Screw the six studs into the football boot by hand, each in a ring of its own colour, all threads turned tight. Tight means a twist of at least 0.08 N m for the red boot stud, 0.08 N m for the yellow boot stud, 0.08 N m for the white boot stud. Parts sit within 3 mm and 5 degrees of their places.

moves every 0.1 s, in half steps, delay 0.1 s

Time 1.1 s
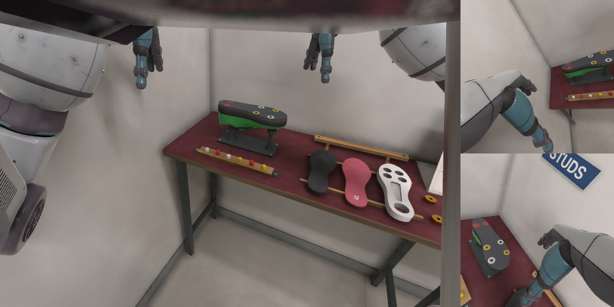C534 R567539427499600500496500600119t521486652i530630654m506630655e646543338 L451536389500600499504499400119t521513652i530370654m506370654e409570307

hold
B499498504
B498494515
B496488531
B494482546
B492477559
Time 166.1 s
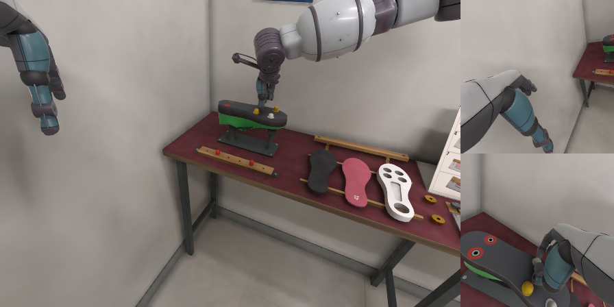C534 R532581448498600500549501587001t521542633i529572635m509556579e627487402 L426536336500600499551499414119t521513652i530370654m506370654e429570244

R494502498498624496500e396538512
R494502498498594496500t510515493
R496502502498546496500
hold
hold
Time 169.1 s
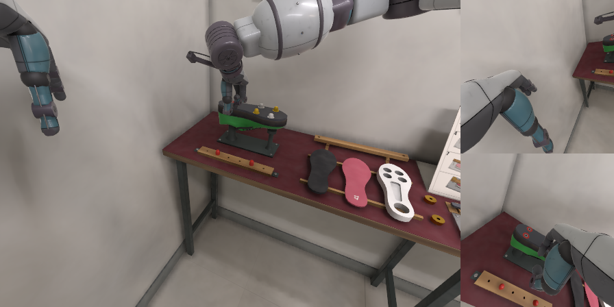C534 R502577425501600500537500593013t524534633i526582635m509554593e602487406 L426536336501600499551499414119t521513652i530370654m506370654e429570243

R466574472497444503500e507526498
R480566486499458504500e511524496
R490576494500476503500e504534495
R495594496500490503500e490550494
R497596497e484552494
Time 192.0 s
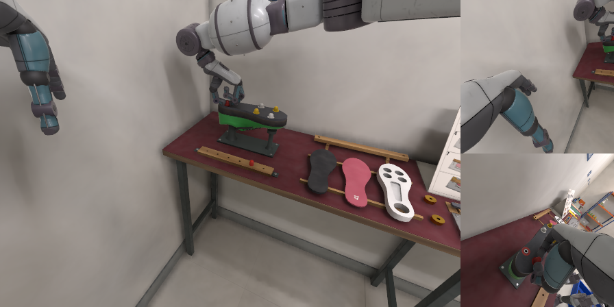C534 R499581448500600500599500490002t524542633i527573635m509555579e567495401 L426536336501600499551499414119t521513652i530370654m506370654e429570244

R503496505500458500500e516454509
R503496505502420501500t501499500i500501500
R507500504500394500500i500501500e568446518
R506500502499384502500t500498500i500502500e590456518
R505498504499378502500
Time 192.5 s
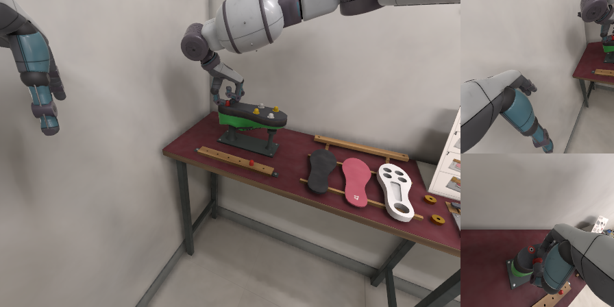C534 R499580449500600500589500546006t525539633i527575635m509555579e574485404 L426536336501600499551499414119t521513652i530370654m506370654e429570244

R505502504499378502500t499498500
R502498507500376503500e614464505
R500498506499376504500e615466500
R499496504499380504500
R500502503497384503500t500501500e597482493
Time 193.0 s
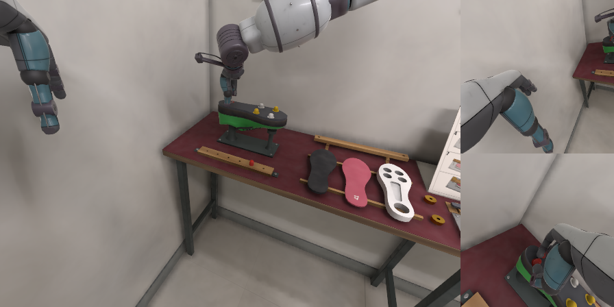C534 R500580450502600499500501600008t524537634i527576635m509555579e600476406 L426536336501600500551499414119t521513652i530370654m506370654e429570243

R498498506499398504500t500502500i499501500m500499506
R495494506499418504500m500498509e548480493
R496500502499434504500i500501500m500498509e525480495
R496498502497440503500m500500508
R497496503497444503500
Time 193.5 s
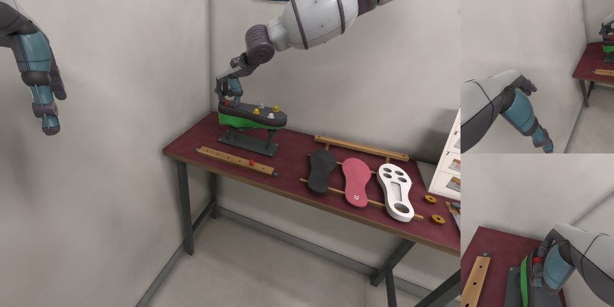C534 R499580450502600500430501572006t524539634i526577635m509553588e615472405 L426536336501600499551499414119t521513652i530370654m506370654e429570244

R497498503497450503500m500501504
R499500502497456503500
R496498502499460502500e516536500
R497500500499460502500e525568498
R498502499499460502500e527582496
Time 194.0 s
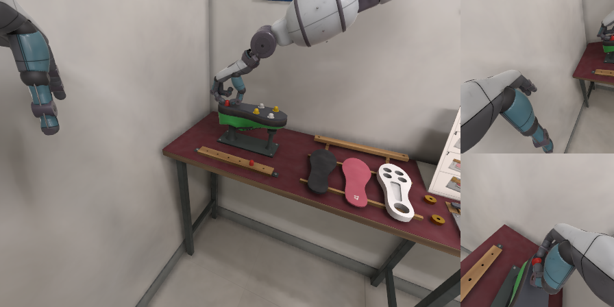C534 R499580451501600500407501537006t524539634i527578635m509554593e616471404 L426536336501600499551499414119t521513652i530370654m506370654e429570244

R499498502499456502500e519586496
R498502499499448502500e507596495
R497502500500440500500
R496498502500438500500
R496500499500432500500
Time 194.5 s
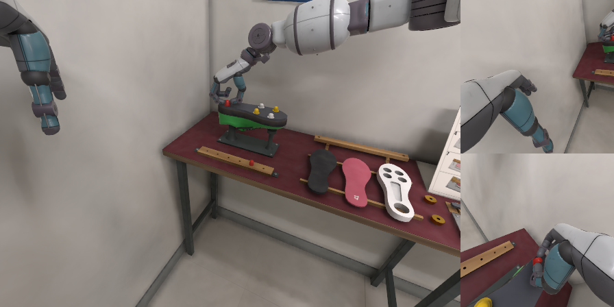C534 R498580451501600500400501493006t524539634i527578635m509554593e620492403 L426536336500600500551499414119t521513652i530370654m506370654e429570244

R497504495500420500500
R495502496500410500500
R494502498498398499500e371516504
R494502498500386497500
R495500496500378497500e329494489
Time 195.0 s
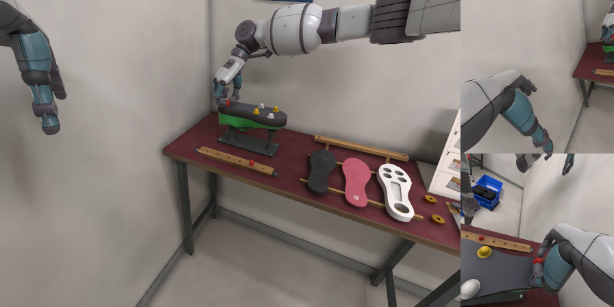C534 R498581450499600500434499425006t524539634i527578635m509554593e600502404 L426536336500600499551499414119t521513652i530370654m506370654e429570244

R497500495501376496500t500501500i500499500
R498498496502378494500i500496500
R500498497502380494500i500495500e374482472
R500498500502416494500t500500499i500495500
R500498500502462494500i501495500
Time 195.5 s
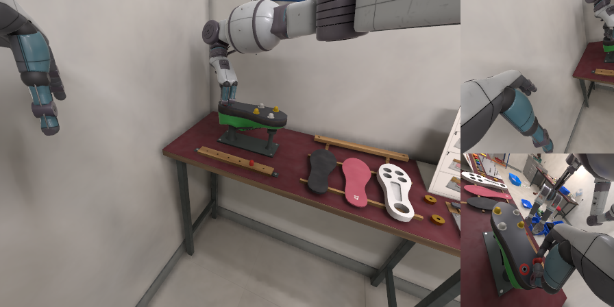C534 R498581449497600499533500406005t524539634i527574635m509554593e564500400 L426536336500600499551499414119t521513652i530370654m506370654e429570244

R503502503t500502499i500499499
R502500504503502497500t500505498i500498498m500500497
R499500504503538497500t501507498i501496497m500499496
R497500503501584498500
R500502506502614501500t501506498i501494498m500500496e609510526
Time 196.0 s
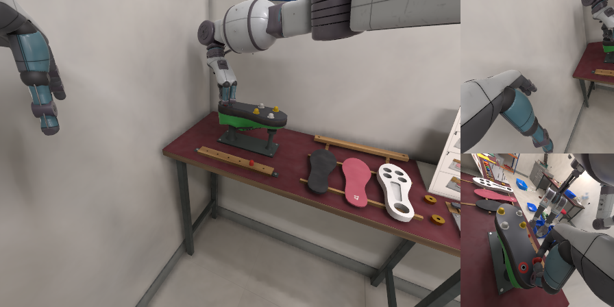C534 R497581449500600501524501403002t524540633i527573635m509554590e561500399 L426536336501600499551499414119t521513652i530370654m506370654e429570244

R502500504502624501500m500500496
R503498503502624501500m500500496e662504522
R503500503500624503500m500500496
R503498503499616504500e656492504
R506498502500604506500m500500496
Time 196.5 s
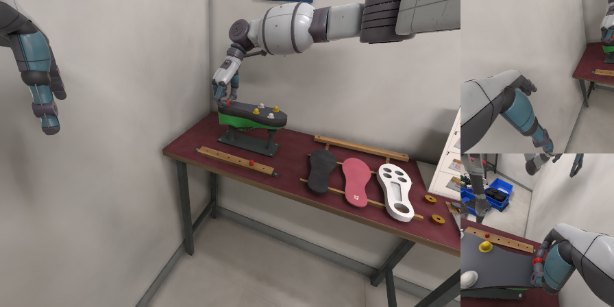C534 R498581450503600501426503433002t523540633i527572635m509554584e594501404 L426536336501600500551499414119t521513652i530370654m506370654e429570243

R504498501500592506500e609474495
R504498501502580504500t502506498m500501497
R503498500502568504500e558456496
R503498500502562504500
R503498500500558503500m500501499e528444500
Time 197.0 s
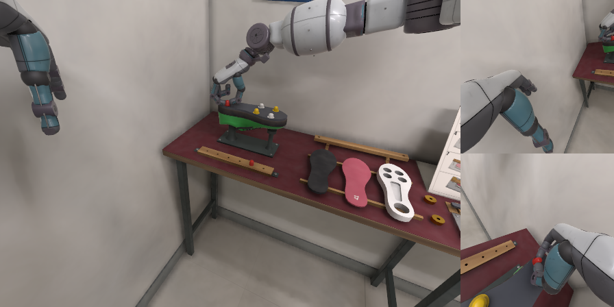C534 R498580451502600500400502499002t523540633i527572635m509555580e618494403 L426536336501600499551499414119t521513652i530370654m506370654e429570243

R504500498502554501500
R503500500502550501500e502438504
R503500500502548501500
R504500498501548498500
R504500498501548498500
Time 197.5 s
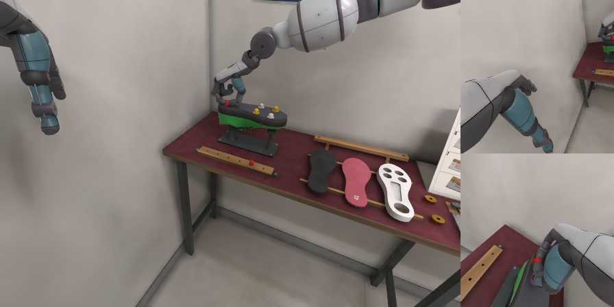C534 R499580451500600499410501544003t524541633i527572635m509556579e620480404 L426536336501600499551499414119t521513652i530370654m506370654e429570244

R503500500503552500500
R503500500503558500500e497508500
R503500500503560500500
R503500500503562500500
R503500497501578498500e464516506
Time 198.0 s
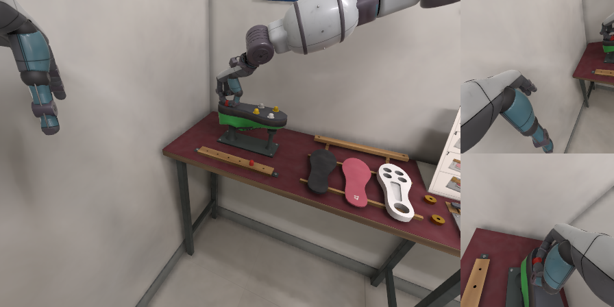C534 R500581451500600499441501581003t524541633i527572635m509556579e619480404 L426536336500600499551499414119t521513652i530370654m506370654e429570244

R503500497501594498500
R501500496501608498500e416516510
R500500494501616498500
R498500496503622497500e385526503
R498500496501622496500
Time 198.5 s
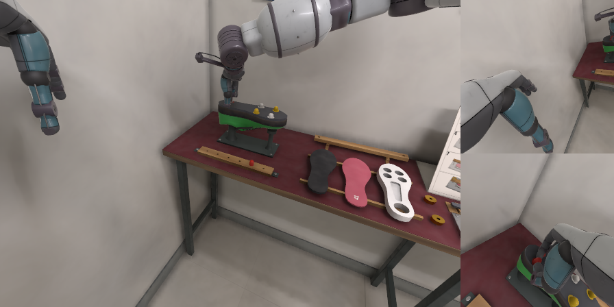C534 R500581450498600499527501596003t524540633i527572635m509556579e604485406 L426536336500600499551499414119t521513652i530370654m506370654e429570244

R495500496501622496500e380536490
R495500496500622497500
R494498498500624497500e395544479
R494500498497622497500e396524478
R494498500497592497500e419496484
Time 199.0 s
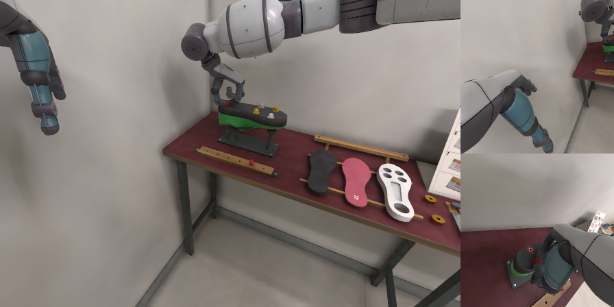C534 R500581448499600501598501521003t523540633i527572635m509556579e578496403 L426536336500600499551499414119t521513652i530370654m506370654e429570244

R496498502498546499500
hold
Rt504506498i501495497
hold
R499498502t501503499i500498499
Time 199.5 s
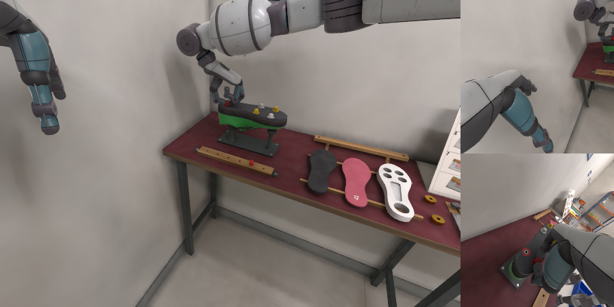C534 R499581448500600500599500490003t523540633i527572635m509556579e568495401 L426536336500600499551499414119t521513652i530370654m506370654e429570244

R499496502t499500500i500500501e496484499
R500496503499472502500t499499500i500501500e508460506
R502496504499426502500
R506502502498394499500t500498500i500500499e565448519
R506500500500384500500t500498500i500502500
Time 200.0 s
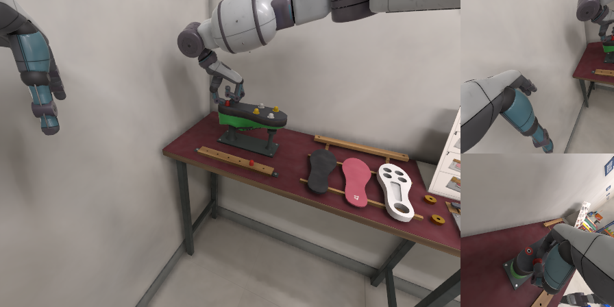C534 R499580449500600500597500523005t523539634i527573636m509556579e570489403 L426537336501600499551499414119t521513652i530370654m506370654e429570243

R503498503499382502500t500496500i500503500
R505502504499382502500t500498500i499503500m500499502
R502500504499382502500t501500500i500503500m500499507e611468508
R502498504497382503500t501502500i500502500m500500507
R499498504497382503500m500500508e610474496
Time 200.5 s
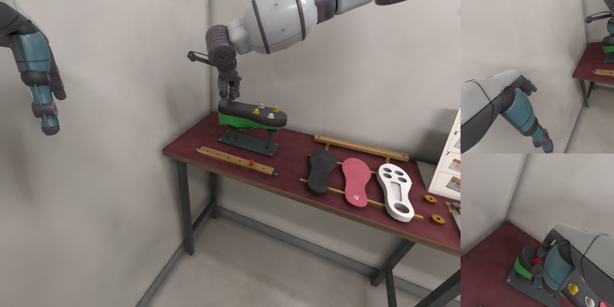C534 R500580450501600500530500596009t523537634i526577636m509554583e593479406 L426536336501600499551499414119t521513652i530370654m506370654e429570243

R499500504497384503500m500500507
R496496505499392504500m499500506e583480492
R499500504499408504500
R497498503496420505500e536478494
R497498503497432503500m500500501
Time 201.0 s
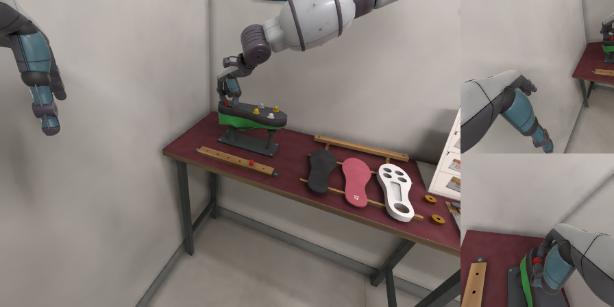C534 R500580450502600500441501581008t524538633i527578636m508555592e614474405 L426536336501600499551499414119t521513652i530370654m506370654e429570243

R495496503499444504500
R497500500497454503500e496482499
R499498502497458503500
R496496505499458502500e506514500
R496500502499458502500e517550501
